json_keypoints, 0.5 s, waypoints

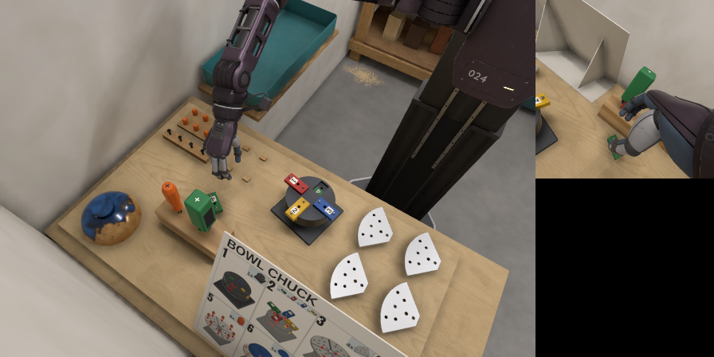R 502 -394 181, 3 21 -98, 99 11 5, 40, tips 13 13 105, 20 65 105, 6 65 105, -8 34 55, -18 33 50. Base. Camera 820 -94 854, -43 -27 -86, -56 83 2
{"arm": {"points": [498.2, -419.1, 298.3, 472.0, -397.4, 179.4, 531.2, -391.0, 182.5], "thumb": [12.6, 13.1, 104.6], "index": [20.3, 65.1, 105.5], "middle": [5.8, 65.5, 105.3], "ring": [-8.4, 33.8, 55.5], "little": [-18.1, 33.2, 49.7]}, "base": [0.0, 0.0, 0.000]}

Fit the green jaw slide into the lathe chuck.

{"arm": {"points": [519.1, -448.2, 249.9, 510.9, -413.2, 131.6, 564.7, -438.9, 135.4], "thumb": [12.5, 13.3, 104.6], "index": [20.3, 65.2, 105.4], "ring": [-8.4, 34.0, 55.4], "little": [-17.5, 33.2, 49.1]}}
